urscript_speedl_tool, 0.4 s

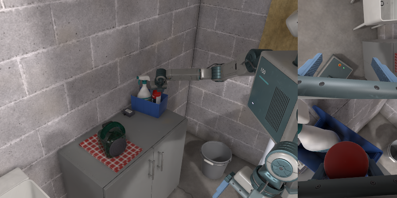R 81 913 1517, -9 90 43, 98 0 20, 65. L 238 585 379, -32 95 2, -62 -22 75, 110. Camera 1074, 2 54 84, 100 -3 0

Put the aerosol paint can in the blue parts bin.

speedl(in_tool([-0.003, -0.001, 0.002, 0.00, 0.00, 0.00]), a=5) # right
rq_move(43) # right
speedl(in_tool([0.001, -0.002, 0.000, 0.00, 0.00, 0.00]), a=5) # left
rq_move(0) # left
